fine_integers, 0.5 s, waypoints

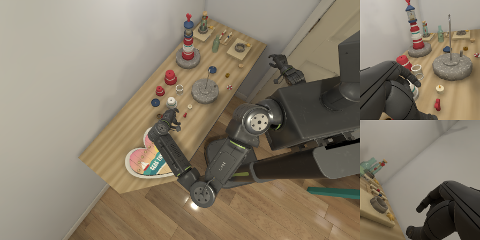R 499 -199 961, 71 2 -71, 70 17 70, 16, tips 13 20 104, 13 59 105, 6 37 62, -8 34 55, -18 33 50. L 238 435 994, 5 -49 -87, -99 8 -10, 35, tips 13 -7 104, 12 -72 105, 6 -36 62, -8 -34 55, -18 -33 50. Base. Camera -71 466 1792, 34 -4 -94, -20 -98 -3
49949,-19919,96105,15825,18935,6720,1580,1282,1956,10413,1289,5916,10521,558,3675,6234,-796,3376,5513,-1779,3309,4980,23839,43460,99391,18529,-20631,5917,3463,1253,-671,10449,1234,-7162,10508,556,-3625,6214,-833,-3353,5516,-1823,-3273,5023,0,0,0

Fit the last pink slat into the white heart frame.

49944,-19859,96113,15829,18946,6713,1587,1290,1934,10415,1285,5907,10522,554,3688,6275,-797,3384,5512,-1755,3307,5063,24939,41115,101041,17655,-19682,5443,3502,1266,-689,10450,1228,-7181,10507,554,-3626,6224,-841,-3352,5454,-1808,-3274,5035,23,-24,-2
